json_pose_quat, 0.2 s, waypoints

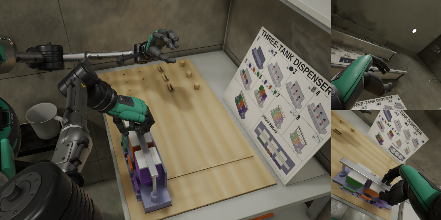R 405 -113 182, 0 1 -100, 99 -11 0, 24, tips 15 27 124, 23 66 125, 6 66 125, -10 42 58, -22 39 53. L 595 54 274, 23 -97 0, -6 -1 -100, 32, tips 15 -23 124, 24 -70 125, 7 -70 125, -10 -40 66, -21 -39 60. Base. Camera 268 -615 729, 30 67 -68, 91 -41 0
{"right": {"position": [0.405, -0.113, 0.182], "rotation": [0.002, -0.743, -0.669, -0.004], "gripper": 0.024, "thumb": [0.015, 0.027, 0.124], "index": [0.023, 0.066, 0.125], "middle": [0.006, 0.066, 0.125], "ring": [-0.010, 0.042, 0.058], "little": [-0.022, 0.039, 0.053]}, "left": {"position": [0.595, 0.054, 0.274], "rotation": [0.060, -0.101, 0.702, -0.703], "gripper": 0.032, "thumb": [0.015, -0.023, 0.124], "index": [0.024, -0.070, 0.125], "middle": [0.007, -0.070, 0.125], "ring": [-0.010, -0.040, 0.066], "little": [-0.021, -0.039, 0.060]}, "base": [0.000, 0.000, 0.000]}

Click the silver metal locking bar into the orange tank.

{"right": {"position": [0.400, -0.112, 0.181], "rotation": [0.002, -0.743, -0.669, -0.003], "gripper": 0.025, "thumb": [0.015, 0.026, 0.124], "index": [0.024, 0.067, 0.125], "middle": [0.006, 0.067, 0.125], "ring": [-0.010, 0.039, 0.062], "little": [-0.022, 0.039, 0.059]}, "left": {"index": [0.023, -0.070, 0.125], "little": [-0.021, -0.039, 0.059]}}
